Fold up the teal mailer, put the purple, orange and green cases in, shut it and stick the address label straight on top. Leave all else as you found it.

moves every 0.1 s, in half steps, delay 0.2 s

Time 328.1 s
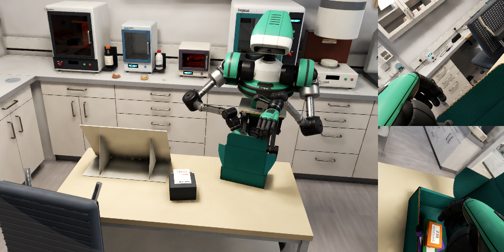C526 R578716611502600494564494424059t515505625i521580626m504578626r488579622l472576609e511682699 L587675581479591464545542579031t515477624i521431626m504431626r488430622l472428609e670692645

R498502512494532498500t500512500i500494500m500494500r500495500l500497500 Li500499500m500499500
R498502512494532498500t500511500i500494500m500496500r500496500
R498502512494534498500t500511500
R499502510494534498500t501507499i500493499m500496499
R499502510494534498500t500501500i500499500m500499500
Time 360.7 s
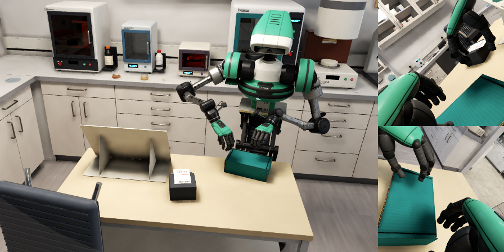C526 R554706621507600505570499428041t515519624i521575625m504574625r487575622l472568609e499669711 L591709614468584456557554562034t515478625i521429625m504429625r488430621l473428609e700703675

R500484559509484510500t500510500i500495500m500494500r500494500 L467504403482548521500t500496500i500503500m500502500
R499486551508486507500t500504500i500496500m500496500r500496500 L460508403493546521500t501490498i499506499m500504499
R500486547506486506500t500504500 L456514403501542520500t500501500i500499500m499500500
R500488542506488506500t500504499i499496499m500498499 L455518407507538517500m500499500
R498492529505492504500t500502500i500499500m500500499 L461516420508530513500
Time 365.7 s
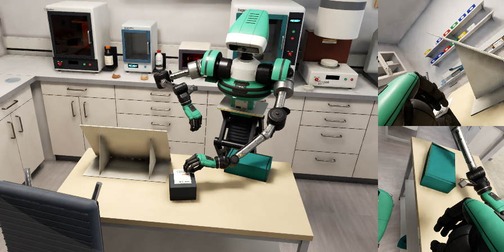C526 R514700652496599516574514435013t515532625i521561626m504561626r487562622l472563609e465662735 L506725584424564490564577509010t515467624i521443626m504441625r488439621l472439609e618677633

L500490500t500496500i499500500m500505500r500504500l500505500
L500480500t500495500i500499499m500505500r500505500l500505500
L500476500t500496499i499505498m500500499r500508500l500506500
L502472501t501492497i500507497m500500498r500508500l500505500
L509460503t502492497m500500499
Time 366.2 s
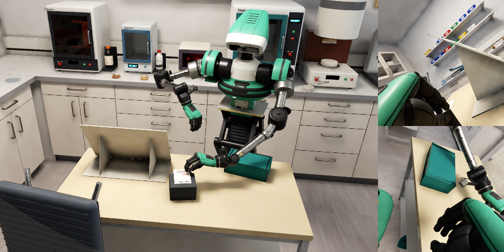C526 R514700652496599516574514435013t515532625i521561626m504561626r487562622l472563609e465662735 L506722584424564490564577509000t515462625i521447626m504448626r488446622l472447609e620676632

L519446505t502489496i500508497m500502499r500502499
L525440502t501489496r500502499
L525442502t501489496i499508497m500502500
L515462501
hold
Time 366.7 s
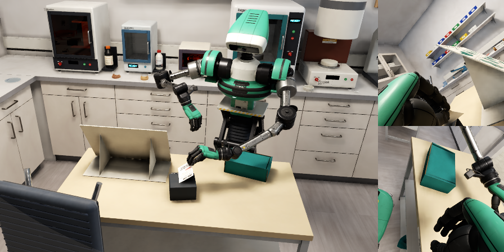C526 R514700652496599516574514435013t515532625i521561626m504561626r487562622l472563609e465662735 L510710585424564490564577509000t515461624i522449625m504449624r487451622l472451609e632671627

hold
hold
hold
hold
L546488514496510505500
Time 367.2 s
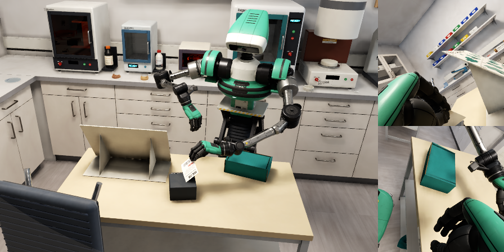C526 R514700652496599516574514435013t515532625i521561626m504561626r487562622l472563609e465662735 L511707585424564490564577509000t515461624i522449625m504449624r487451622l472451609e633670627

L589478530493518508500
L617478536492522510500
L615480539492524510500m500502499r501503499
L615484541494524511500
L612488542494524511500
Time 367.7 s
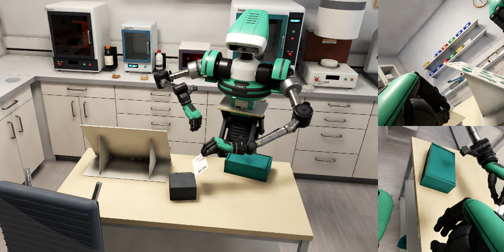C526 R514700652496599516574514435013t515532625i521561626m504561626r487562622l472563609e465662735 L531703592419559497559581496000t515461624i522449625m504449624r487451622l472451609e653667627

L612494544492526510500e577476521
R506500496 L611496546492526510500e570476523
R541506470 L610500548494524511500e565480527
R577510445500502500500 L610506550494524511500
R591510437 L610508550494524511500
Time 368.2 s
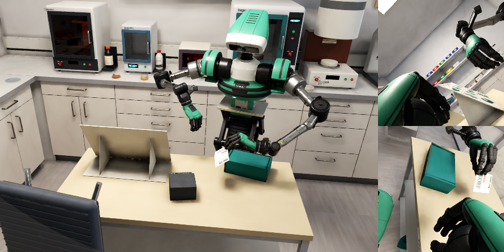C526 R516701650496599516574514434013t515532625i521561626m504561626r487562622l472563609e466665731 L559700604415552510549585480000t515461624i522449625m504450624r488452622l472451609e673662633

R582510442499502502500 L607512551492524510500
R574510448 L604514554492524510500
R571508449 L598516552495522509500
R571508449 L583516547495518507500
R571508449498502499500 L566514536496516505500
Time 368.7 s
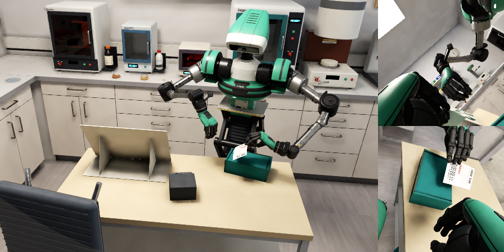C526 R537703635495599516574514434013t515532625i521561626m504561626r487562622l472563609e476674709 L586703617414545523536587466000t515461624i522449625m504450624r488452622l472451609e686659642

R563508455 L539508521
R551508463 L514504507499506502500
R529504479
L497500501
hold
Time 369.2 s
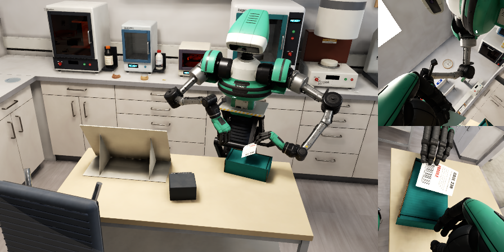C526 R552705625496599516573514433013t515532625i521561626m504561626r487562622l472563609e486677696 L595705622414543529531587462000t515461624i522449625m504450624r488452622l472451609e688658644

hold
hold
hold
Lt501490497m501502498
L498500499
hold
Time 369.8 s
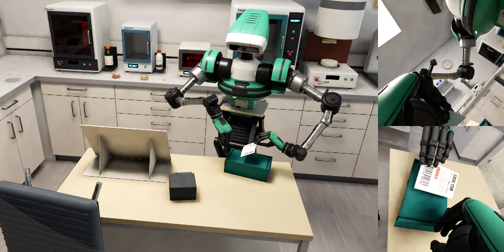C526 R551705625496599516573514433013t515532625i521561626m504561626r487562622l472563609e485677696 L595705622414543529531587462000t515461624i522449625m504450624r488452622l472451609e688658644

L500500500
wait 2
L502518501497502501500
L503538499494506504500
L503548499494508506500
L503546497494508504500
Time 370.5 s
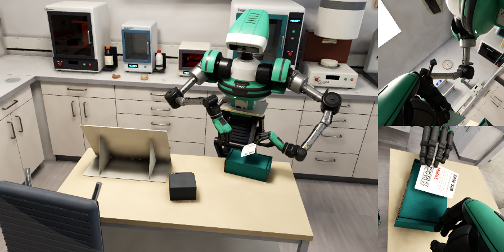C526 R551705625496599516573514433013t515532625i521561626m504561626r487562622l472563609e485677696 L595707622414543529530587461000t515461624i522449625m505450623r488452622l472451609e686660643

L503536499495506502500
L500524500
L502516501
L504512499m500501500r501503498
L505510498
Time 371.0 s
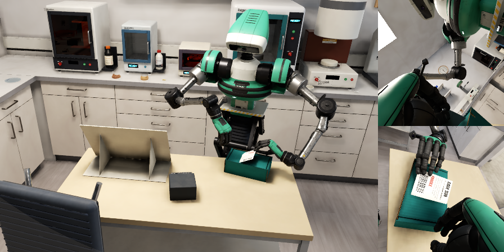C526 R551705625496599516573514433013t515532625i521561626m504561626r487562622l472563609e485677696 L595717622415541532525586456000t515461624i522449625m505450623r488452622l472451609e681665641

L503508497
L503506499i499509497r500501499
hold
hold
hold
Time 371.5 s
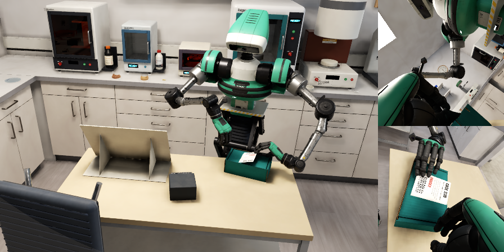C526 R551705625496599516573514433013t515532625i521561626m504561626r487562622l472563609e485677696 L596719621415541532525586456000t515461624i522450626m505450624r488453621l472451609e680666641

R527506490 L499498504500498500500
R552512480 L500498506500496500500
R566514475 L502500507
R566514475499500502500 L502500507500498500500
R566514477 L501500504500498500500e503492499
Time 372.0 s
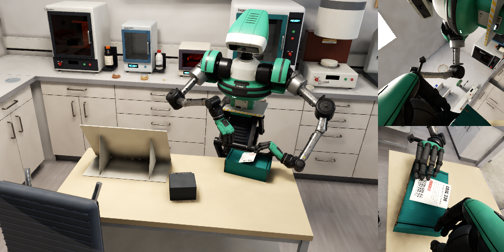C526 R558707622496599516573514433013t515532625i521561626m504561626r487562622l472563609e491678691 L596719622414541530526586457000t515461624i522450626m505450624r488452621l472451609e682666641

R563516478
R563518478498498499500
R563520478
R560526481 L499502502
R554532485 L499504502
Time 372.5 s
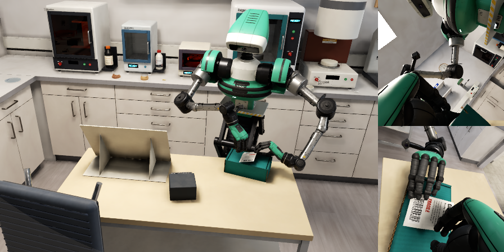C526 R575711616495599516574514434013t515532625i521561626m504561626r487562622l472563609e503679682 L596719623414541530527586457000t515461624i522450626m505450624r488452621l472451609e682665641

R534522493 L500504500
R513508498
hold
hold
hold
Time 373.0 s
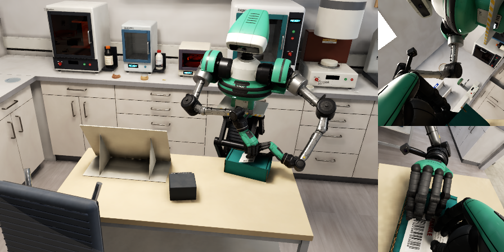C526 R584716614495599516574514434013t515532625i521561626m504561626r487562622l472563609e509680680 L596720623414541530526586457000t515461624i522450626m505450624r488452621l472451609e682665641

hold
R500508500
R500522500
R497532501
R499536502
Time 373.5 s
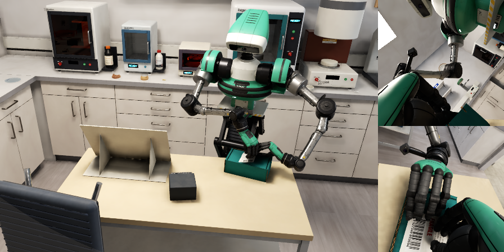C526 R584717613495599515574514434013t515532625i521561626m504561626r487562622l472563609e509681680 L596720623414541530526586457000t515461624i522450626m505450624r488452621l472451609e682665641

R499536502 Lt501489496r500499501
R497540503
R494542504i500505502m500504502
Rm500506503r500503501 Lt502487495m499500500
R491538507i500509503m499508503r500504501
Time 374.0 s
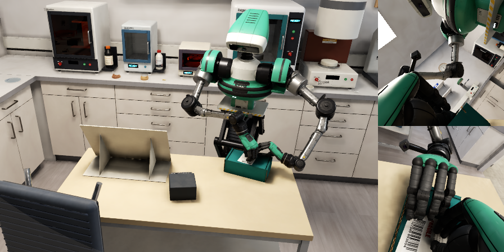C526 R585721613497599513574511433008t515532625i521555623m504556623r488559621l472563609e510683681 L596720623414542529527586457000t516463625i522450626m505451623r488452621l472451609e681665641

Ri500510504m499509504r500505501
Ri500511504m499510504r500505502
Ri500512504m500511504r500505502
R490538505i500514504m500511505r499505502
Ri500515504m500512505 L501498498t501494498i499504498
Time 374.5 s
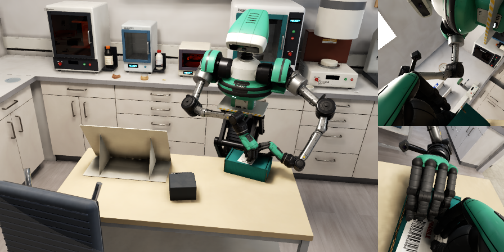C526 R585721613497599513574511433009t515532625i521555623m504557623r488560621l472563609e510683681 L596720623414541529527586457000t516463624i522450626m504451623r488452621l472451609e682665641

R492540506507500505500i500516504r499505502 Lt501500500i500501500
Ri500516504m500513505 L501498498t500501500i500499500m500499500r500499500l500499500
R492538504i500517505r500505502 L501498496t500501500i500498500m500498500r500498500l500498500
Ri501518505m500513506 L503498497507500498500t501501500i500497500m500497500r500497500l500497500
Rm499513506 L509498499517500493500t501502499i500496500m500496500r500496500l500496500
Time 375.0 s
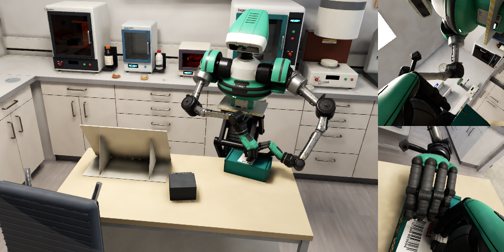C526 R585721613497599513574511434010t515533624i521557624m504559624r488561621l472563609e510683681 L596719623414541529527586457001t515465624i522449626m504450623r488451621l472450609e682665641

Ri501519504m499513506r499504502 L513500500525500490500t501505499i500490500m500492501r500492500l500491500
Ri501520504 L515502501527500489500t502503499m500493501r500492500l500489500
R493538502m499514506 L516502502529500489500i499494500m500494501r500492500l500492500
Ri501521503 L520502503529500489500m500497501l500496500
Ri501522503 L522502504529500489500t508496500
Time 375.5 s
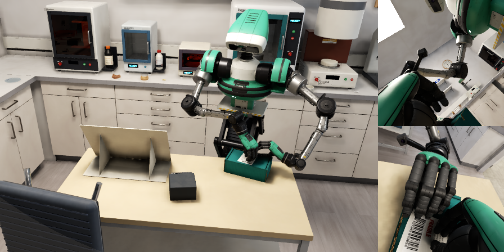C526 R584721613497599513574511434011t515533624i520558625m504560625r487563622l472563609e510682681 L598719625417541537533590473019t509474624i522439625m504441624r488441621l473438609e683665642

Ri502522503 L523502506530500487500t511495500
Rr500502501 L522502504523500489500t514494500
R493540502m499513505r500501500 L518502502513500494500t516494499
Rm499513505r500499499 Lt505498500
R493538502 Lt497499500
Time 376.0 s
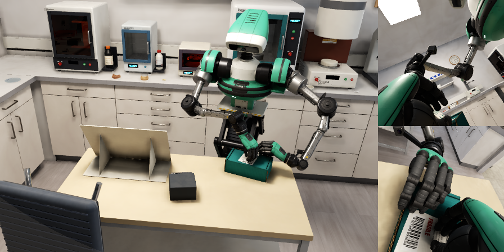C526 R585720613497599512574511434015t515533624i521563626m504561625r487564623l472563609e510682681 L602719627420540545540591491015t519469624i521439625m504439625r488439621l473437609e685664643

Ri502516502r500498499 Lt495499501
Lt496499500
Ri501515502 L500502494
L499504491t499500500
Ri501514502m499512505 L500504489
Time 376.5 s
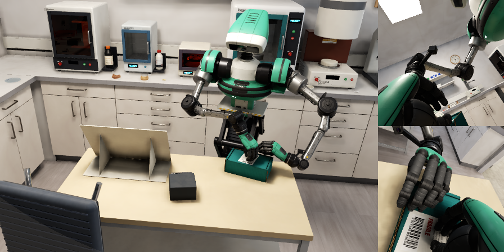C526 R585720613497599513574511434015t515533624i521563626m504562625r487562622l472563609e510682681 L602719627420540545541591492013t516467624i521439625m504439625r488439621l473437609e685664643

hold
Ri502513502
hold
Ri501512503 Lt500502500i500499500m500498500r499498500l500498500
L525490496t500507500i500493500m500492500r499492500l500492500
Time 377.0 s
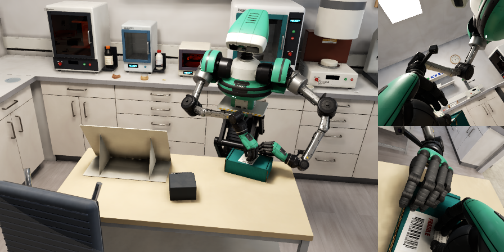C526 R585720613497599513574511434015t515533624i521563625m504561625r487562622l472563609e510682681 L602719626420540545541591492014t515468624i521439625m504439625r488439621l473437609e684665643

L560474498t500512500i500488500m500487500r500487500l500489500
R492538504i501511503 L588462498t500512500i500488500m500488500l500488500
Ri501511502 L594460500r500492500
Rm499512505 L567472496
Ri502510502 L529488496
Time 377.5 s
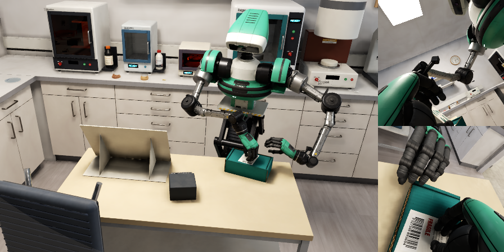C526 R585720613497599513574511434015t515533624i521563626m504562625r487562622l472563609e510683681 L617712626420540545541591491040t515481624i521425625m504425625r488426621l473423609e692658648

hold
hold
Ri501510501
Ri501509501
R492532504
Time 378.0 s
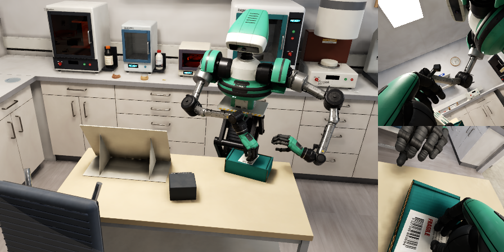C526 R585720613497599513574510434014t515533624i521563626m504561625r487562622l472563609e510683681 L621710626420540545541591492042t515482624i521425625m504424625r487424621l473422609e694656650

R492512504
R483496505i501508502
R457492502506502502500i501504501
R438498501504504501500i500495499m499507503
R453520500i499492498m500502501
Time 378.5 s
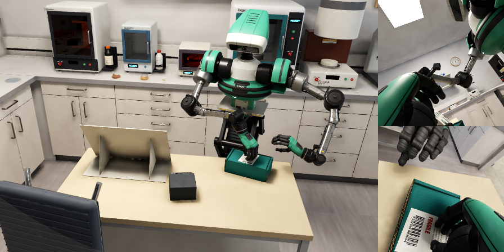C526 R581719614496599515574513434022t515533624i522571627m504570629r487562622l472563609e508682682 L621711626420540546541591492042t515482624i521425625m504424625r487424621l473422609e694656650

R480536501i499492498m500499500
R493538502m500497500
R492528506m499496500
R489508507m500496501
R495490502m500497501
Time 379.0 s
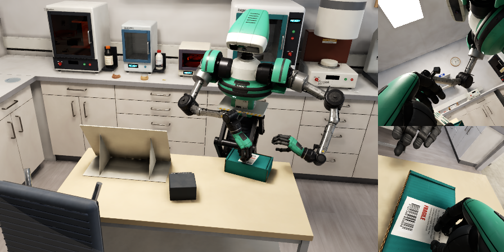C526 R577720613497599513573511433016t515532625i521561625m504566626r487562622l472563609e505682684 L621711626420540545541591492042t515482624i521425625m504424625r487424621l473422609e694656650

R519488488
R542492477m500499500
R554498473m500498498
R550504473
R529524485
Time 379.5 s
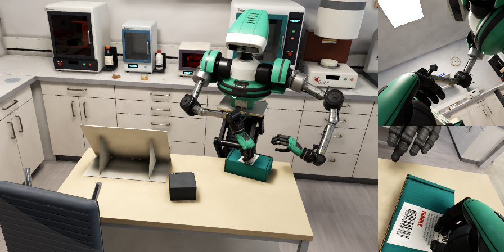C526 R583718610496599516573514433014t515533625i521561625m504562627r487562621l472563609e511680679 L621710626420540546541591492042t515482624i521425625m504424625r487424621l473422609e694656650

R508536494
R497526501
R494516504i500502501m500504502
R494498504r500502501
R499484510i500503502m500505503
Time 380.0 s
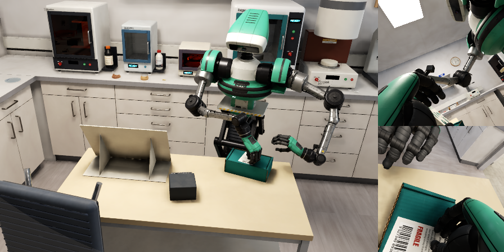C526 R587721607496599515573513433011t515533625i521559624m504558623r487561621l472563609e515681677 L621710626420540545541591492042t515482624i521425625m504424625r487424621l473422609e694656650

R514484533
R527490554i500499500m500501500
R535498568m500499499
R532504560i500499499e491514514
R519524535500500500500m500499500
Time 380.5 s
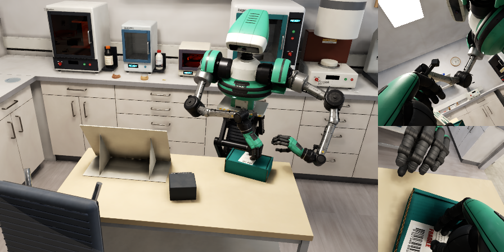C526 R591718617496599516573514433014t515533624i521561626m504562626r487562622l472563609e514683680 L621711626420540546541591492042t515482624i521425625m504424625r487424621l473422609e694656650

R505536510
R500526500
R497514503
R495494502i500502501m500504502
R490480505i500502501
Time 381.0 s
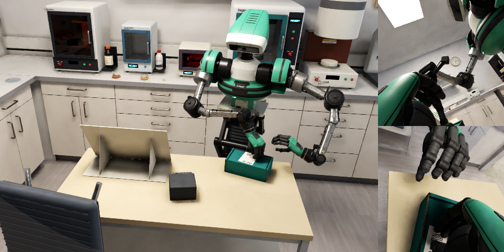C526 R594721621496599514573513433011t515533624i521559625m504558624r487561621l472563609e513685681 L621710626420540545541591492042t515482624i521425625m504424625r487424621l473422609e694656650

R472480513m500503502
R463496521m500500501
R471522515m500499500
R489534507m500499499
R497526501
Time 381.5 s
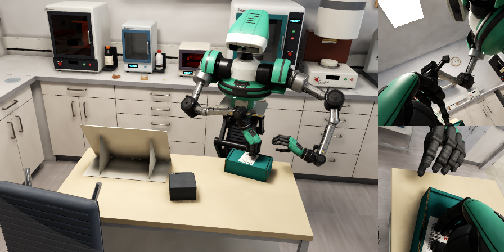C526 R588720624496599515573513433014t515533624i521561626m504562626r487562622l472563609e508685684 L621711626420540546541591492042t515482624i521425625m504424625r487424621l473422609e694656650

R497514501
R497496503
R490480505m500504502
R474480514
R463494521m500501500
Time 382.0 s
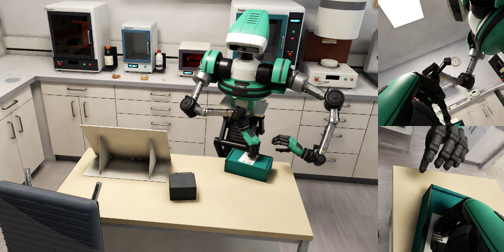C526 R588720624496599516573514433013t515533624i521561625m504561625r487562622l472563609e507685684 L621711626420540546541591492042t515482624i521425625m504424625r487424621l473422609e694656650

R472522518m500499500
R489534507
R500526500m500499500
hold
Rm500504502
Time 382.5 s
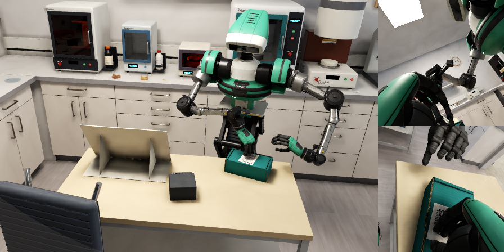C526 R583721627497599514573512433011t515533624i521559625m504558624r487561621l472563609e503686688 L621710626420540545541591492042t515482624i521425625m504424625r487424621l473422609e694656650

Rm500505502
Ri500503501m500506503
Ri500504502m500507503r500502501
R497512503t500496500i500508502m499511503r500506501l500504500 L502494501t500504500i500496500m500496500r500497500l500496500
R495496502t500491500i500516501m499519503r500511501l500510500 L511480510t500509500i500491500m500491500r500491500l500492500
R492476512t500486500i500521500m500520502r500518500l500512500 L519466519t500514500i500486500m500486500r500486500l500487499
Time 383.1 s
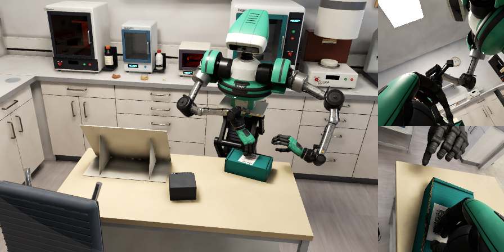C526 R583721627496599514573512433012t515532625i521560625m504559624r488562621l472564609e503686688 L621710626420540546541591492044t515483624i521424625m504423625r487423621l473421609e694656650

R479456539t500483500i500526499m500525501r501521499l500516500 L524460523t500515500i500486500m500486500r500485500l500487498
R466444571t500482499i500517499m500521498r500517499l500517500 L523460525
R457442589t500482500i500513500m500515499r500515500l500517498 L522460527
R454440592t500486500r500510501l501511497 L518464526l500498499
R455442590l501506498e443480541 L510478514i500499500
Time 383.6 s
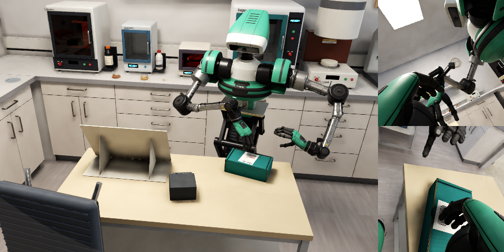C526 R577711639496599515573513433069t515508624i521590625m504592625r488589621l472590609e495685694 L626701632420540545541591492078t515500624i521407626m504407625r487405621l473406608e701648657

R462450578i500501500r500502500
R477470545 L501500498
R492490516
hold
hold
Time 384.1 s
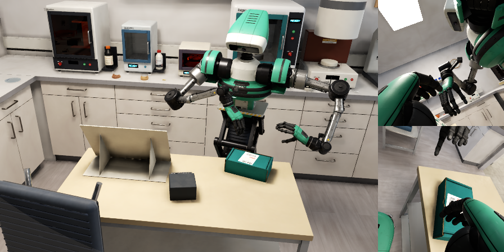C526 R569701655496599515573513433080t515499624i521594625m504595625r488595622l473596607e485682701 L628698633420540545541591492079t515501624i521406626m504406625r487405621l473407608e702646659

hold
R500498500
L499498502
L501498504
L501498504
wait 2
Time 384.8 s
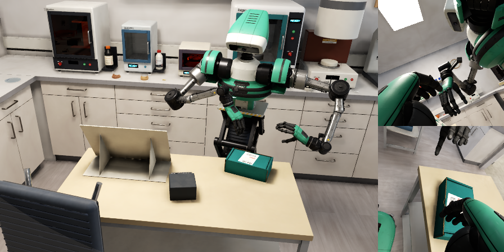C526 R569701655496599516573514433080t515499624i521594625m504595625r488595622l473596607e485682701 L628698634420540546541591492079t515501624i521406626m504406625r487405621l473407608e702646660

hold
hold
hold
hold
hold
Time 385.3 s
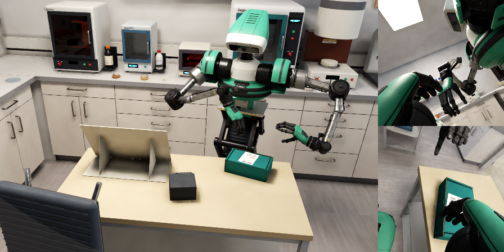C526 R569701655496599516573514433080t515499624i521594625m504595625r488595622l473596607e485682701 L628698634420540546541591492079t515501624i521406626m504406625r487405621l473407608e702646660

hold
hold
hold
hold
hold
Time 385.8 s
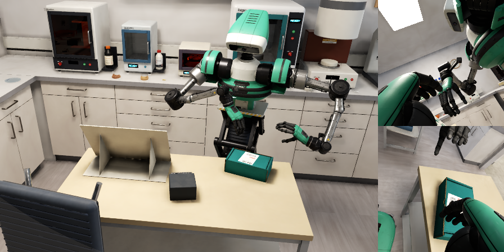C526 R569701655496599516573514433080t515499624i521594625m504595625r488595622l473596607e485682701 L628698634420540546541591492079t515501624i521406626m504406625r487405621l473407608e702646660

done
